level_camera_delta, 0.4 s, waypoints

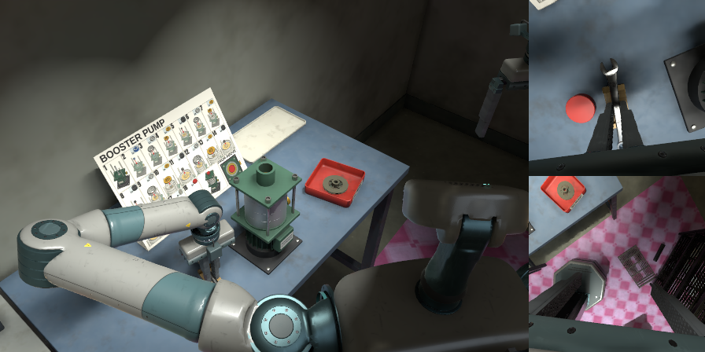R 548 669 854, 0 100 1, 99 0 14, 128. L -139 1067 737, 0 100 1, 83 0 56, 13. Base. Camera 1088, 0 69 72, 100 0 0

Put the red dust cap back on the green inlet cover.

R501500500499500500500 L501501501500500500516 B500500500
